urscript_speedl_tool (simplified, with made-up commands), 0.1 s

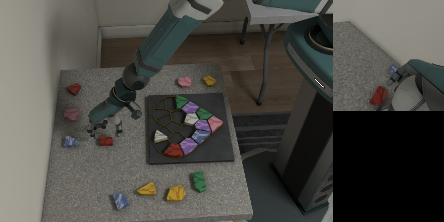R -179 1020 754, 6 100 -7, -100 5 -9, 34, tips 15 13 124, 15 80 125, 6 44 74. Base. Camera 1063, 0 77 64, 100 0 0

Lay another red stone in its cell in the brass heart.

speedl(in_tool([0.002, 0.007, 0.000, -0.11, -0.06, -0.07]), a=5)
rq_move(166)
set_thumb([0.000, 0.000, 0.000])
set_index([0.000, 0.000, 0.000])
set_middle([0.000, 0.000, 0.000])
set_base([0.000, 0.000, 0.00])
